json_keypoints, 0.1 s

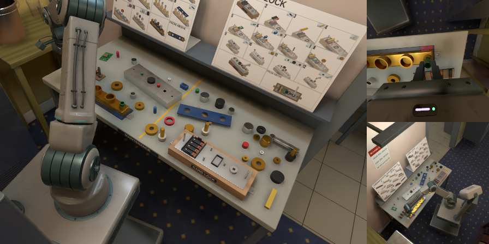R 488 343 79, 0 0 -100, 23 97 1, 18. Base. Camera -171 -319 745, 65 15 -75, 34 -93 11
{"arm": {"points": [487.6, 342.6, 198.8, 483.5, 324.8, 78.7, 492.3, 361.6, 78.9]}, "base": [0.0, 0.0, 0.000]}

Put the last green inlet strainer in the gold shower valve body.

{"arm": {"points": [487.4, 342.7, 195.1, 485.4, 333.6, 75.0, 490.1, 353.0, 75.1]}}
